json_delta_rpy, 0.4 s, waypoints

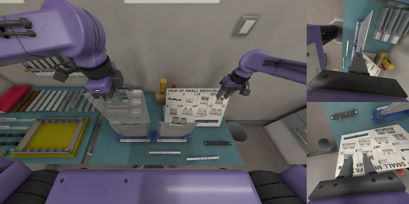R 470 -375 1012, 0 0 -100, 0 100 0, 31. L 329 125 1163, 0 -6 -100, 100 0 0, 0. Base. Head 0 55. Camera 122 0 1449, 57 0 -82, 0 -100 0

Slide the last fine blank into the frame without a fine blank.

{"right": {"position": {"x": 0.1, "y": -0.1, "z": -0.1}}, "left": {"position": {"x": 8.9, "y": 5.5, "z": -1.1}}, "head": {"pan": -0.1, "tilt": 0.0}}
